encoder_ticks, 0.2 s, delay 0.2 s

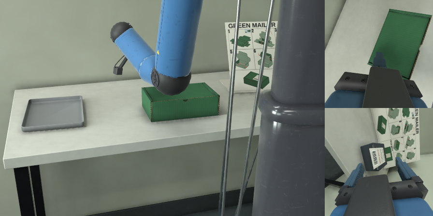R joints 39 -10 101 64 -65 -158, 494 -318 117, 85 36 -40, 42 0 91, 94. L joints 28 7 100 37 -90 -91, 536 306 130, 49 -43 -76, -85 -43 -30, 0. Torso joints 738. Base. Camera -817 270 537, 93 1 -36, 0 -100 0
2490,1930,3199,2771,1314,255,94,2367,2123,3186,2472,1026,1009,0,738,0,0,2048

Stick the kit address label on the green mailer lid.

2481,1939,3175,2777,1324,241,54,2367,2123,3185,2472,1027,1009,0,738,0,0,2048
